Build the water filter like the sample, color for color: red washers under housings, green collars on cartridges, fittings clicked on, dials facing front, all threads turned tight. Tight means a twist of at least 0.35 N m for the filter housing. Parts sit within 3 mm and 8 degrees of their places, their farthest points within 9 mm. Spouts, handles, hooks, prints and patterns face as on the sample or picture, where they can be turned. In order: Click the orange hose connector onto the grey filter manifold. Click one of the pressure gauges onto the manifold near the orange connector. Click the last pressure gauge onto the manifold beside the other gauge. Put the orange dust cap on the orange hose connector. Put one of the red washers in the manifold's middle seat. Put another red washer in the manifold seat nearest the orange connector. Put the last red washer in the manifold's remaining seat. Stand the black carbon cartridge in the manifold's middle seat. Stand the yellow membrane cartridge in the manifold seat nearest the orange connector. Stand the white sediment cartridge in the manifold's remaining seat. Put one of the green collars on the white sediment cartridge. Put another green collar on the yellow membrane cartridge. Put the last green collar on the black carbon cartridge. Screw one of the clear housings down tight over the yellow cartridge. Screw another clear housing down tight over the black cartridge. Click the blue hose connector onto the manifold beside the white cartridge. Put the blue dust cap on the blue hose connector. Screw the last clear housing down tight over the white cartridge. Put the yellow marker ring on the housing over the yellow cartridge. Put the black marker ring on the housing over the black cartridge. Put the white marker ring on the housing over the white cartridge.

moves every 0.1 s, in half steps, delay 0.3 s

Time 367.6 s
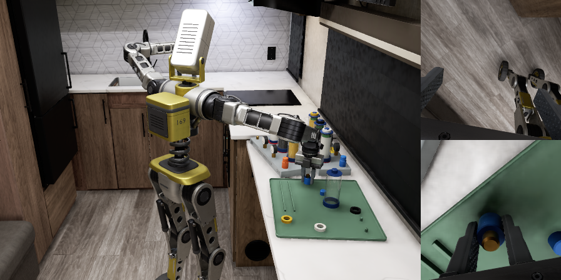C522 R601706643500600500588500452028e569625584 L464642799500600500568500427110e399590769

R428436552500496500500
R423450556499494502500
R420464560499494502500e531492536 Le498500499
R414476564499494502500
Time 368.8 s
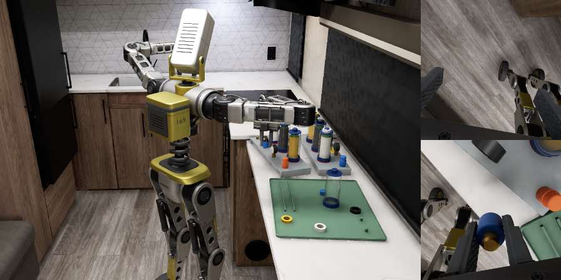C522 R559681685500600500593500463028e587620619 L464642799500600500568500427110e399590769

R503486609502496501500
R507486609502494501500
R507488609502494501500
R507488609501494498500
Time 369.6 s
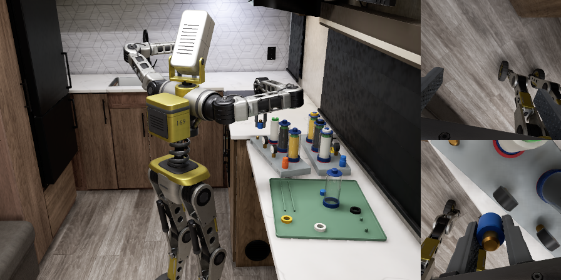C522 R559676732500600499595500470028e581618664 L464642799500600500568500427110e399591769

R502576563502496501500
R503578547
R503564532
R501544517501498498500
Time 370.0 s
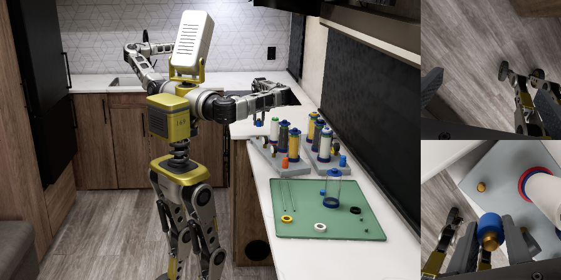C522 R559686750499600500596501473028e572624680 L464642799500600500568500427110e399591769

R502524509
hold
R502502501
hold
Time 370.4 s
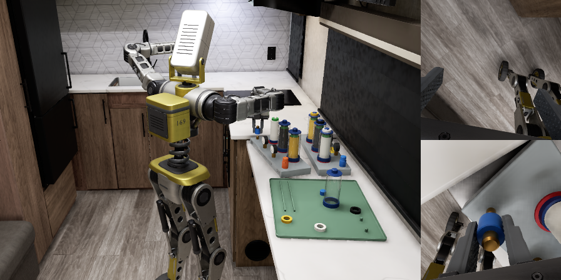C522 R559696755500600500597500474028e568630684 L464642799500600500568500427110e399591769

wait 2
R500508500
R500516500
R500520500
R501520498
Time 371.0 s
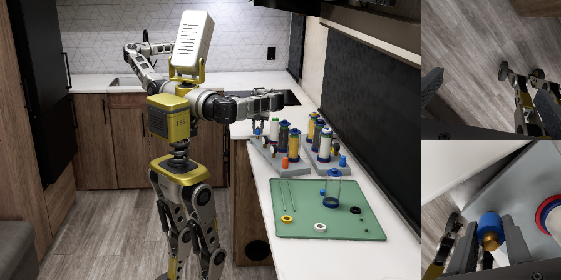C522 R559696755500600500597500474028e568630684 L464642799500600500568500427110e399591769

R501520498500502500500
R501526498
R501526502
R500520500
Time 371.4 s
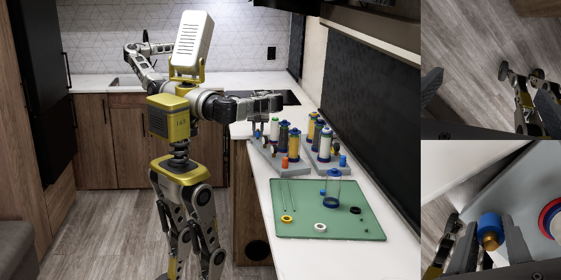C522 R559700755500600500596500474028e567632685 L464642799500600500569500427110e399591769

hold
hold
R500518500
R500524500
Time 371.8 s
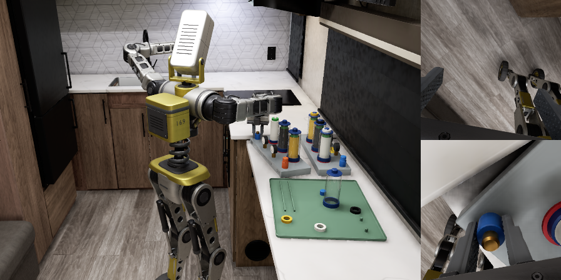C522 R559702755500600501596500473028e567633685 L464642798500600500568500427110e399591769

R500530500
R500534500
R500538500
R501542498
hold
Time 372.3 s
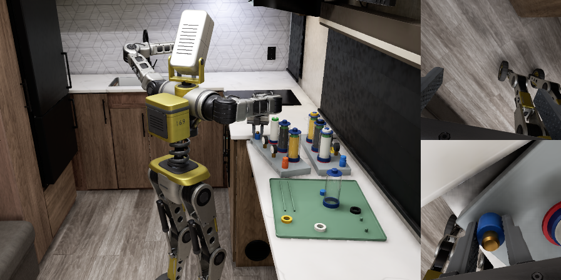C522 R559702755500600501596500473028e566634685 L464642798500600500568500427110e399591769

R501544498
hold
hold
R501510502
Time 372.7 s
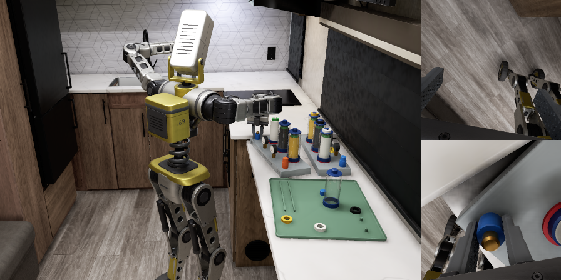C522 R559703755500600501596500473028e567634685 L464642798500600500568500427110e399591769

R502514501
R500508500
R502502501
R502500501
hold
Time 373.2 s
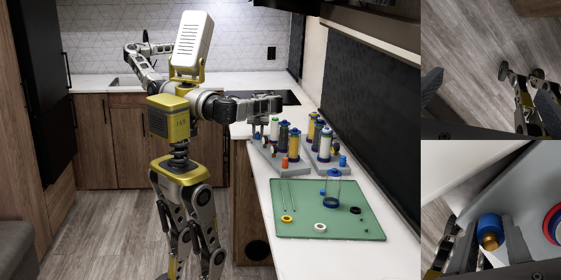C522 R559703755500600501596500474028e567634685 L464642798500600500569500427110e399591769

hold
R502500501500500500511
hold
R500500500
hold
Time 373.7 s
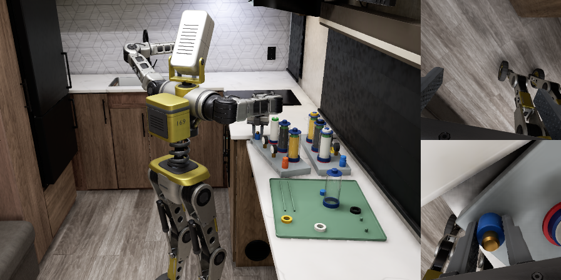C522 R559703755500600500596500474029e567633685 L464642799500600500569500427110e399591769

R498490499
R500474500
R501448498
R500420494
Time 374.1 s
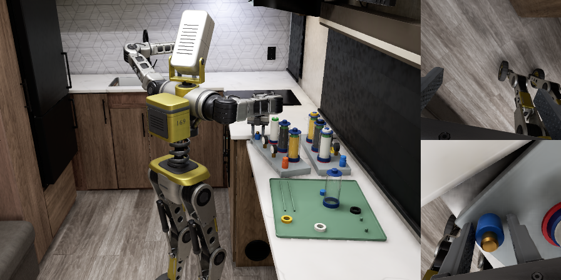C522 R559703755500600500596500474039e567633684 L464642799500600500568500427110e399591769

R501402482
R503396468498498501500
R505404449
R505416433496498501500
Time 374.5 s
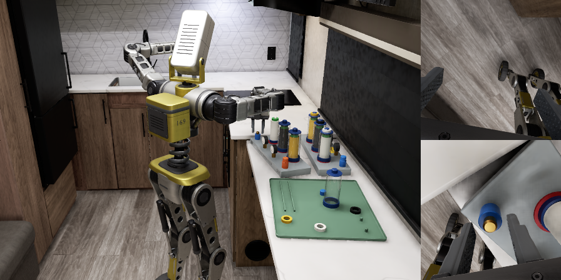C522 R559689754500600501596500474039e570625682 L464642799500600500568500427110e399591769

R506442416
R504474401493498502500
R503502390493498502500
R501516390493498502500
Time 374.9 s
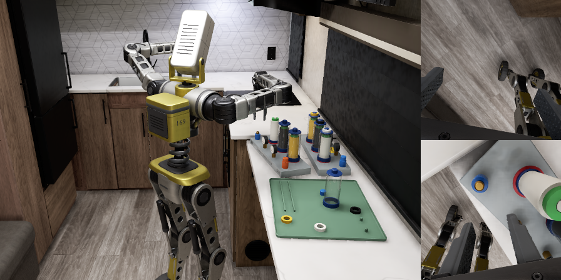C522 R560669742500600499597500475039e578615670 L464642799500600500568500427110e399591769

R500524389493498502500
R498526389493498502500
R498526387493498502500
R498526387493498502500
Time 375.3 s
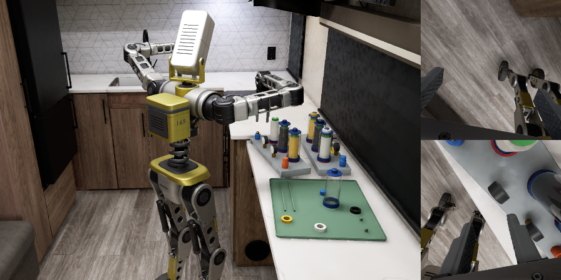C522 R561670719499600495597500476039e586616651 L464642799500600500568500427110e399591769

R502528388493498502500
R508528390493498502500
R516526390495496503500
R524524392495496503500e475510388
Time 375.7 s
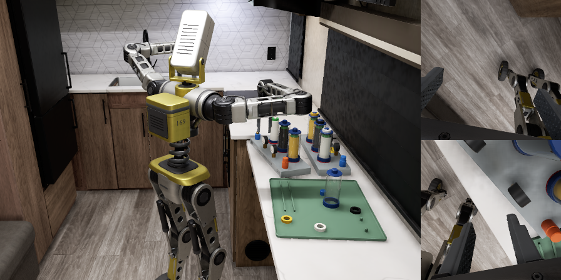C522 R560675695498600492597500478039e588619630 L464642799500600500568500427110e399591769

R537524396493498502500e465508392
R551524405494498500500e459508400
R562524412494498500500e455508412
R571524417494498500500
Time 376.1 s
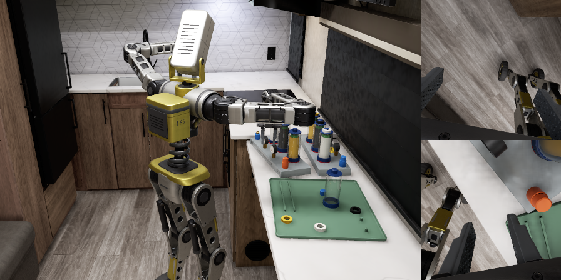C522 R565680672497599488598500480039e583622606 L464642799500600500568500427110e399590769

R577526423494498500500
R580530426494498500500
R581534430496498501500
R581536432496496501500
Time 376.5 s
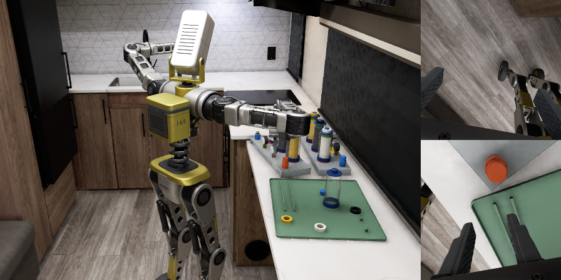C522 R579685653497599484598500481039e574624589 L464642799500600500568500427110e399591769

R581538432494496500500
R579540432
R574538434496498499500
R564532440496498499500
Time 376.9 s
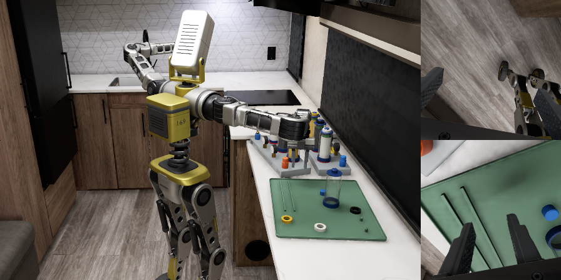C522 R596693638496598480599501483039e570625584 L464642799500600500568500427110e399591769

R549524454496498499500
R531516472
R517510486
R506504493
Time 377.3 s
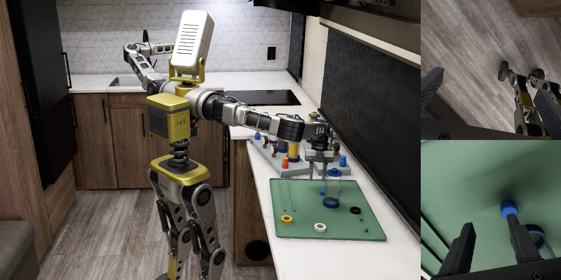C522 R611700624496597477599500484039e569625584 L464642799500600500568500427110e399591769

R502500499
hold
hold
R499508502500500500496
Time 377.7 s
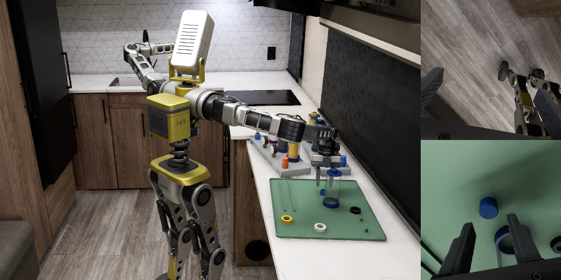C522 R614702621496597476599500485039e570625584 L464642799500600500568500427110e399591769

R499520502
R500532500
R500536500
R498530499500498500500
R498520499
